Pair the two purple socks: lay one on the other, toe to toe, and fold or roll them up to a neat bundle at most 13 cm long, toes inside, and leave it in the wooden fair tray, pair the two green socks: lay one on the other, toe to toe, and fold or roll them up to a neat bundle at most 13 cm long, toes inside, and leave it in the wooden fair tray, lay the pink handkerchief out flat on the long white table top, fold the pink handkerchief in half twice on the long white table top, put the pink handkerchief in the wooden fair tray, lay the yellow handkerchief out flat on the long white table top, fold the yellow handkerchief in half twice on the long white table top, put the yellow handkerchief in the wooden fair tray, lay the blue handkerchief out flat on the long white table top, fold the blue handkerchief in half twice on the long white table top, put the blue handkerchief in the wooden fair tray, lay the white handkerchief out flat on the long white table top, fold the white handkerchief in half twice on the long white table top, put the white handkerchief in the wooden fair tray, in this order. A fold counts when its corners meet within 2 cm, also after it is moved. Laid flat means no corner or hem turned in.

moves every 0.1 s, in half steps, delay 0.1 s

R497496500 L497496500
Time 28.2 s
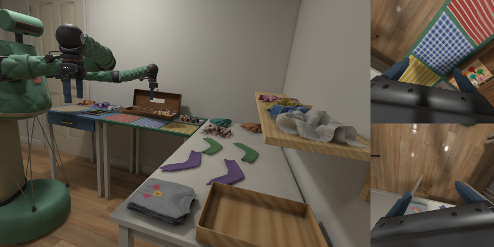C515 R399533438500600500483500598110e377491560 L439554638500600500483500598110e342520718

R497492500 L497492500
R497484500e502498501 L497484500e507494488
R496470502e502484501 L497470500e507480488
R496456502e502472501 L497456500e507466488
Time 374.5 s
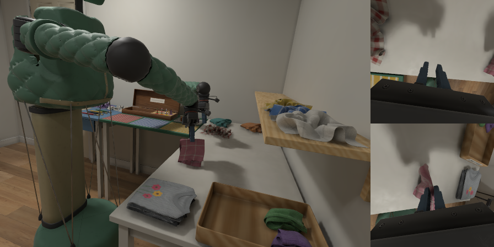C515 R515578475511585449514447416011e459491394 L538575558512598481466486407020e466525677

R505474458487472497500
R505478455486472499500
R504478457487474497500
R500486472491482498500
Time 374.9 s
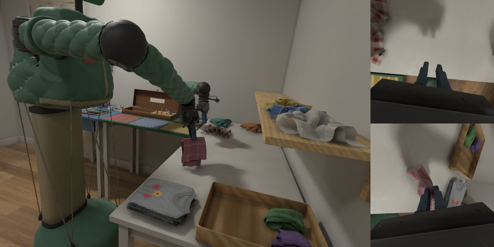C515 R517573466524579444529439426011e456482389 L538575558512598481466486407020e466525677

R499492489
hold
hold
hold
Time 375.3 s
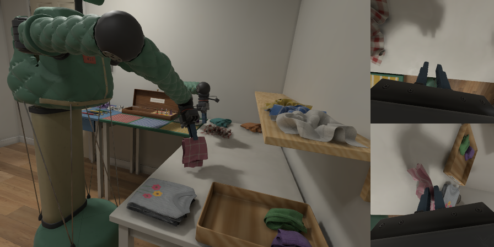C515 R517572462529577442534436431011e455479387 L538575558512598481466486407020e466525677

hold
R497498497
hold
hold
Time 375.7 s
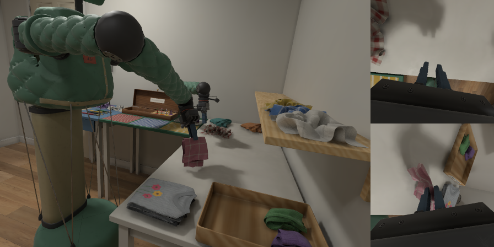C515 R517572462529577443534436431011e455479387 L538575558512598481466486407020e466525677

R497498500
hold
hold
hold
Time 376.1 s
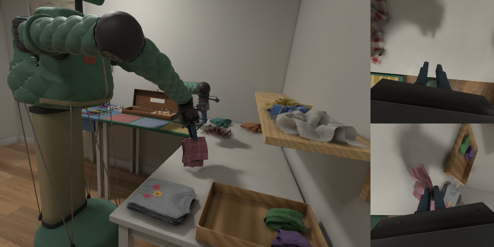C515 R517572462529577443534436431011e455480387 L538575558512598481466486407020e466525677

hold
hold
hold
hold
hold
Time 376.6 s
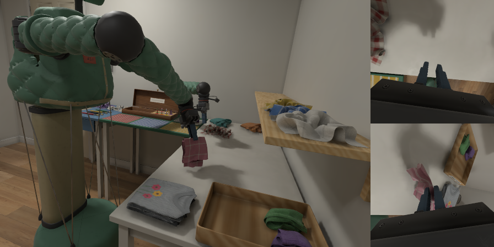C515 R517572462529577443534436431011e455480387 L538575558512598481466486407020e466525677

hold
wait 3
R501492473500492500500
R504486447500486500500
R507482434500484500500
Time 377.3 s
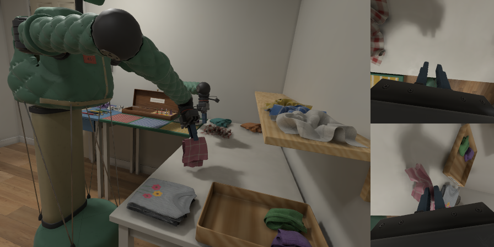C515 R518572459530577443537436433011e454479386 L538576558512598481466486407020e466525677

R510480434501482498500
R512482438500482500500
R513484439500482500500e463480460
R515486440500482500500e465478464
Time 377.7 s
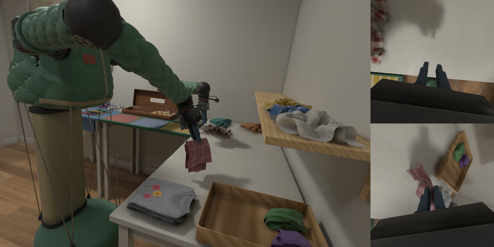C515 R521568444538577448546436438011e443472373 L537575558512598481466486407020e466525677

R515486437500482500500
R515486440500482500500
R515488440501482498500
R516490441501482498500
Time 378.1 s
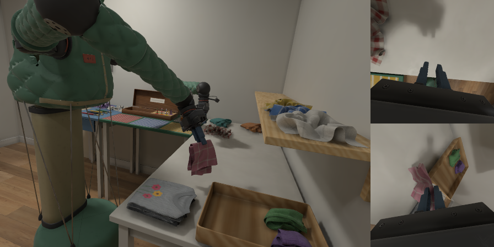C515 R524566431545577454554436445011e433468364 L538575558512598481466486407020e466525677

R518490443500482500500
R520492444500482500500e471490479
R520492444500482500500
R521494445500482500500
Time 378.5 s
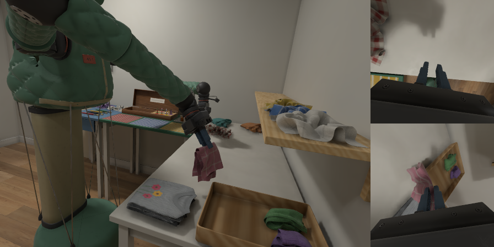C515 R528565421550577460560436452011e427466359 L537576558512598481466486407020e466525677

R521492445500482497500
R521498442500484497500
R522498441501488498500e483498489
R526498442500490500500e491502492
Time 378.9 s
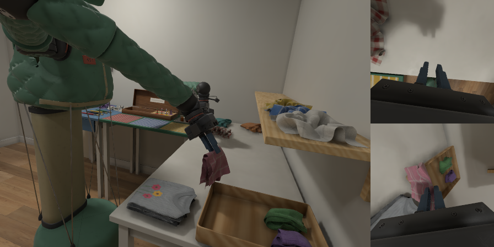C515 R534565408555576466565435460011e418465353 L537575558512598481466486407020e466525677

R528496440498490499500e492504494
R529500439500490497500e494508495
R529500439500490497500e497510497
R531498440500490497500e498506499
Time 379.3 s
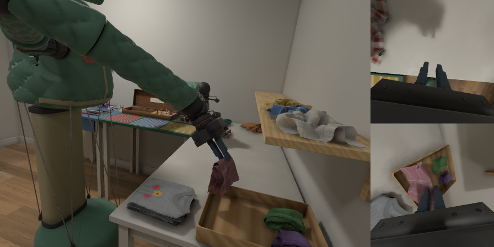C515 R541565395558576470567435465011e414465350 L538575558512598481466486407020e466524677

R531500443500490497500
R533500450498490499500
R534498455498490499500
R532498464500490497500
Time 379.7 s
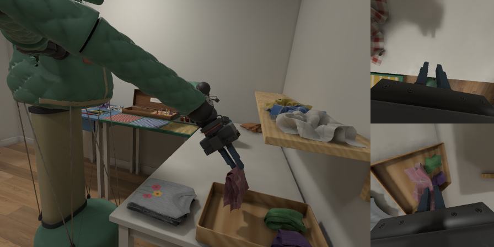C515 R548565384561575474569434470011e413465350 L538575558512598481466486407020e466525677

R532502470500490497500e523506513
R536508475498492499500
R538514479500494500500
R538526482
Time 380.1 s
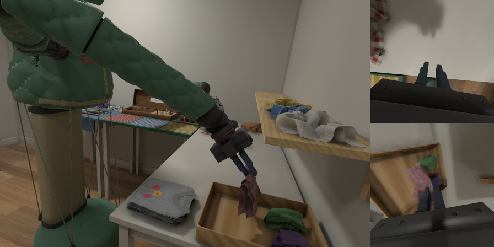C515 R555567379563574477570433474011e415465351 L537575558512598481466486407020e466525677

R535532482500498500500
R527534486498496499500
R515532491
R500526497500498500500e523518516
